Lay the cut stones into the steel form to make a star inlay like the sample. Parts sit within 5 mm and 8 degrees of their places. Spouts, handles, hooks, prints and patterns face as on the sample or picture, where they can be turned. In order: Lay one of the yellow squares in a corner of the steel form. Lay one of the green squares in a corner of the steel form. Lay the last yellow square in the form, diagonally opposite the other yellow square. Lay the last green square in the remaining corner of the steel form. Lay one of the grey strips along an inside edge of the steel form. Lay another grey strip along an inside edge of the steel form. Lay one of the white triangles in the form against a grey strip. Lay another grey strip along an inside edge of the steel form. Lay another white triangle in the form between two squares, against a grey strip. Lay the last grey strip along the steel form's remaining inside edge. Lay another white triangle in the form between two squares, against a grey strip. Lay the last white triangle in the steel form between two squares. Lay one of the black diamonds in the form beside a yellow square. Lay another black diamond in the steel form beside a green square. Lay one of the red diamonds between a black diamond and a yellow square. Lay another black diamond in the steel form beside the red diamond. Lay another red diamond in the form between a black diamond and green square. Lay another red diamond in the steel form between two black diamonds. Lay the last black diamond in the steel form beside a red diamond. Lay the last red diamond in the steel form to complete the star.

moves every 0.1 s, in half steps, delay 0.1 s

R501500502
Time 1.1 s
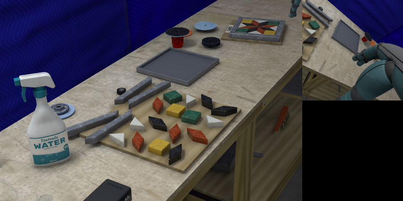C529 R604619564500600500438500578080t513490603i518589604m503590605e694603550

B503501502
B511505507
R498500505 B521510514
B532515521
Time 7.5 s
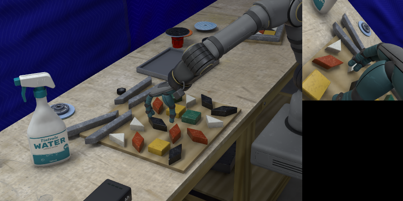C529 R501677531500600500417500556053t513506605i520572606m505572605e588611559

R489546492
R494524498
R497510500
hold
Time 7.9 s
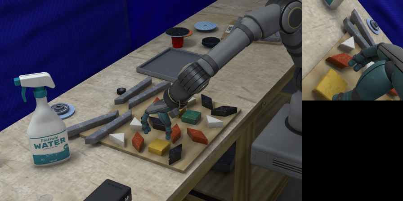C529 R499685529500600500417500556053t513506605i520572606m505572605e585613558

hold
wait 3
R502496504
hold
hold
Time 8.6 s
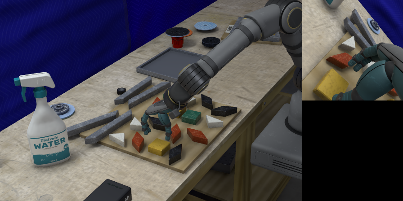C529 R499685530500600500417500556053t513506605i520572606m505572605e586613558

hold
R502518501
R502538501
R502544501
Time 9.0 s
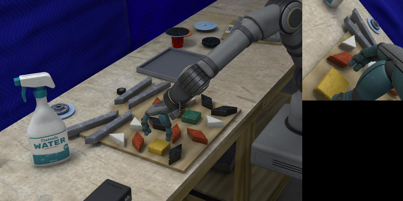C529 R499688529500600500417500556053t513506605i520572606m505572605e585614557

R502534501
R502524501
R500516503
hold
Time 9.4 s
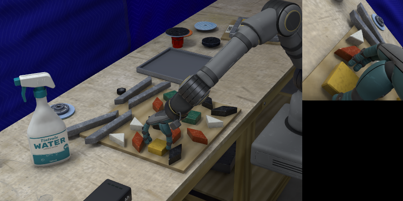C529 R499694529500600500417500556053t513506605i520572606m505572605e583615556

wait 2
Rt500502500i500498500m500497500
Rt500504500i500496500m500495500
Rm500495500
Rt500504500i500496500m500495500
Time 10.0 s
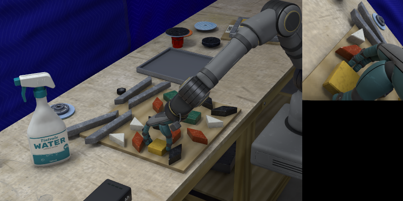C529 R499694529500600500417500556048t513508605i520569606m505569605e583615556

Rt500504500i500495500m500495500
Rt500499500i500495500m500499500
Rt500500499i500499500
Rt500508499i500498499m500497499
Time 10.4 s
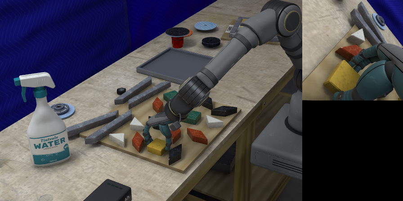C529 R499694530500600500417500556045t513509605i520566606m505566606e583615556

Rt501516498i500495499m500493498
Rt501519498i499492499m500491498
hold
Rt501518497i499490499m500490498
hold
R502490501
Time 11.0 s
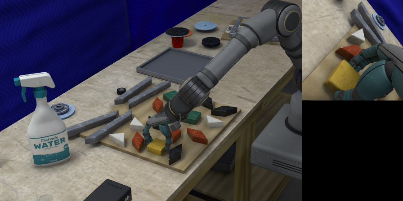C529 R499694530500600500417500556041t513511604i520566605m505566605e583615556

R502478501
R500466500
R499460504
R499458522
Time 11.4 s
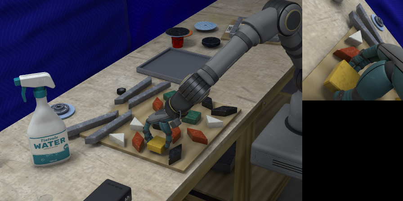C529 R500690529500600500417500556041t513511604i520565605m506565605e585614557

R501462543
R502468571
R502476591
R505486611501502498500
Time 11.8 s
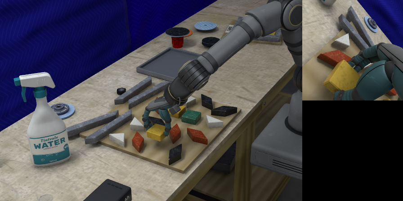C529 R500684538500600500417500556041t513511604i520565605m506565605e589610562

R505492624
R508496630
R508498630
R509498632
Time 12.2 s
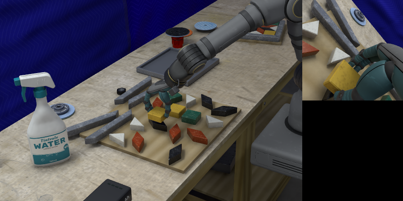C529 R501682561500600500417500556041t513511604i520565605m506565605e595607568

R509498632
R509498632500502500500
R510498630
R512500628
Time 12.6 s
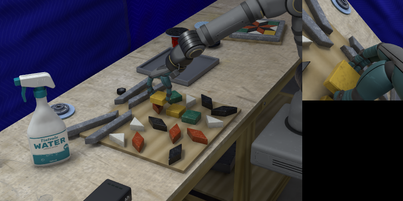C529 R502682585500600500418500557041t513511604i520565605m506565605e598606573

R513498630
R513498630
R515498631
R515500631
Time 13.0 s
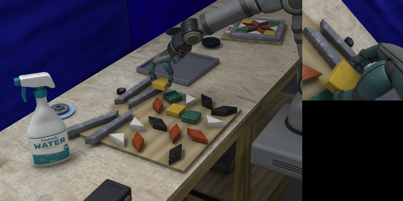C529 R505683612500600500418500557041t513511604i520565605m506565605e598607578

R516498629
R516498629
R519498629500502500500
R519498629
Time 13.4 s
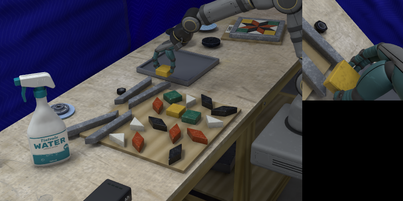C529 R507682633500600500418500557041t513511604i520565605m506565605e595609586

R519500629
R519500629
R519500629
R520504627
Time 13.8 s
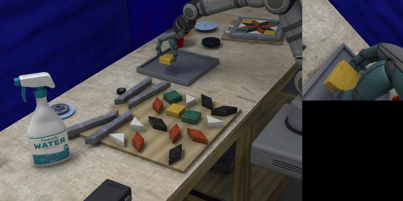C529 R511683657501600500418501558041t513511604i520565605m506565605e591615598

R521508626
R520514614
R519516599502502501500
R515514576
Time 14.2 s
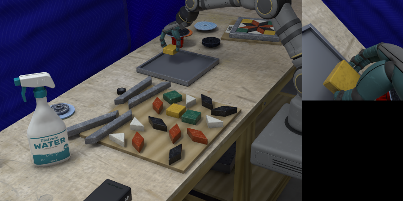C529 R514685680501600500418501558041t513511604i520565605m506565605e589625611

R511510556
R506504532
hold
hold
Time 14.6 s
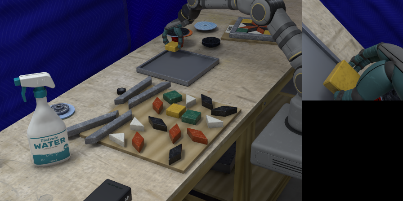C529 R516687689500600500419500558041t513511604i520565605m506565605e588631616

hold
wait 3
R500498497
hold
hold
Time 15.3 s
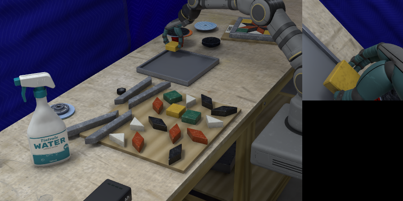C529 R516686689500600500419500558041t513511604i520565605m506565605e588630616

hold
R501508498499498502500
R502516497496498502500
R502524497
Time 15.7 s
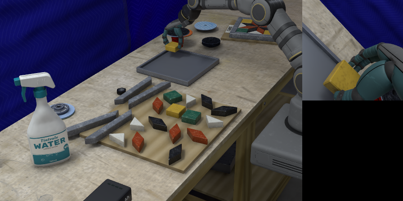C529 R516688689500600499418500558041t513511604i520565605m506565605e589631616

R501526498
R500524500
R502520501
R500514500
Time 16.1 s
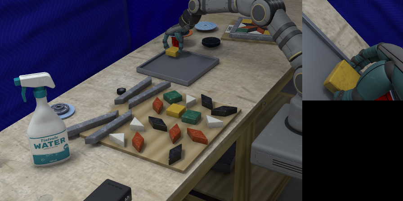C529 R516693689499600499418500558041t513511604i520565605m506565605e589632617

R500510500
hold
hold
hold
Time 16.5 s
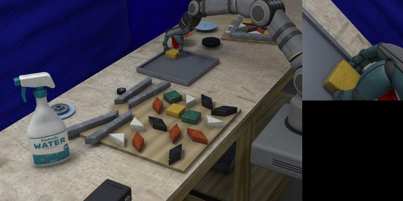C529 R516694689499600499418500558041t513511604i520565605m506565605e589632617

R502500501t501514498i500493499m499492498
R502502501t500505500i500498500m500497500
Rt500499500i500501500m500501500
R500502500t500499500i500501500
R500498500t500499500i500502500m500502500
R500494500t500498500i500503500m500503500
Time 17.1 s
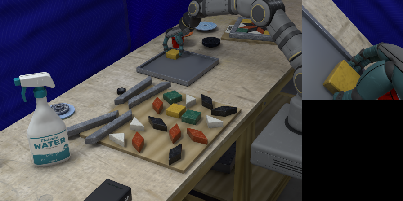C529 R516695689499600499418500558045t513509605i520567606m505567605e589632617

R500482500t500495500i500506500m500506500
R500470497t500496500
R496458482502506501500t500499500i500503500
R489454462500512500500m500501500
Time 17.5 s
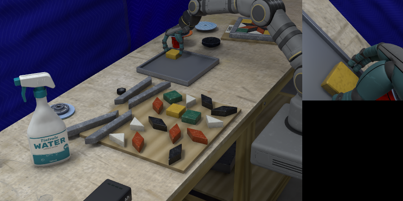C529 R516691689499600499419500558054t513505605i520572606m505572605e589630616

R482458434500522500500
R476468415500528500500
R474480394500536500500
R476490382501540498500
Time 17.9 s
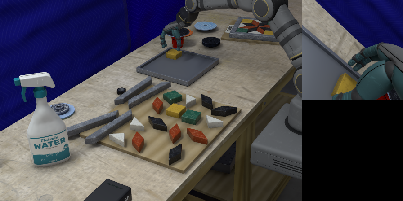C529 R513684676499600499428500569054t513506605i520573606m505573605e587620602

R480496376501542498500
R486498375500542500500
R496498375498544499500
R504498374498544499500
